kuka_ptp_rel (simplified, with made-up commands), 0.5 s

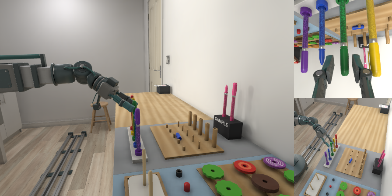R joints -9 91 26 26 -37 -45 46, 733 4 975, 78 -31 -55, 37 93 0, 33. Torso joints 596. Base. Camera 701 -599 1141, 14 96 -22, 99 -15 -2

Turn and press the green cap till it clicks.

PTP_REL {A1 5.37, A2 6.27, A3 56.5, A4 56.5, A5 23.33, A6 -33.85, A7 -41.26}
